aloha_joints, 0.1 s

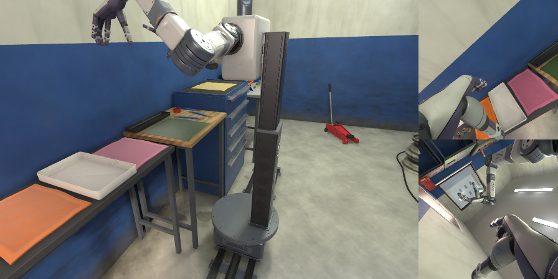R joints 65 20 -58 104 -28 21 5, 496 152 1426, 53 74 40, -83 55 7, 72, tips 15 -12 123, 15 105 124, 6 44 75, -10 40 66, -21 39 60. L joints -47 78 94 111 92 -99 9, 354 515 1350, 0 0 -100, -100 0 0, 96, tips 15 12 123, 21 -106 124, 4 -106 125, -13 -107 122, -28 -104 102. Torso joints 848. Base. Camera -284 1140 1343, 39 -83 -41, -91 -41 -3
[-0.823, 1.356, 1.641, 1.944, 1.614, -1.737, 0.162, 1.00, 0.015, 0.012, 0.123, 0.021, -0.106, 0.124, 0.004, -0.106, 0.125, -0.013, -0.107, 0.122, -0.028, -0.104, 0.102, 1.131, 0.353, -1.011, 1.807, -0.480, 0.371, 0.094, 0.75, 0.015, -0.012, 0.123, 0.015, 0.105, 0.124, 0.006, 0.044, 0.075, -0.010, 0.040, 0.066, -0.021, 0.039, 0.060, 0.848, 0.000, 0.000, 0.000]

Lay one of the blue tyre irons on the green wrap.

[-0.823, 1.356, 1.642, 1.945, 1.614, -1.737, 0.162, 1.00, 0.015, 0.012, 0.123, 0.021, -0.106, 0.124, 0.004, -0.106, 0.125, -0.013, -0.107, 0.122, -0.028, -0.104, 0.102, 0.957, 0.401, -0.922, 1.865, -0.204, 0.130, 0.373, 0.75, 0.015, -0.012, 0.123, 0.015, 0.106, 0.124, 0.006, 0.044, 0.075, -0.010, 0.040, 0.067, -0.021, 0.039, 0.060, 0.848, 0.000, 0.000, 0.000]
